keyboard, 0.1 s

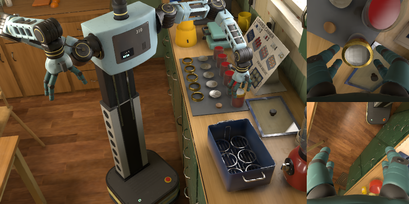R -364 671 902, 0 100 0, 78 0 63, 112, tips 19 -66 131, 19 66 131, -19 66 131, -19 -66 131. L 366 1067 1303, 0 100 0, 84 0 54, 75, tips 18 46 131, 19 -46 131, -19 -45 131, -19 45 131. Base. Camera 2081, -5 65 76, 100 8 0

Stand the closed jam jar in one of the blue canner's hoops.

L> x7 thumb 0 -7 0 index 0 6 0 middle 0 6 0 ring 0 -6 0
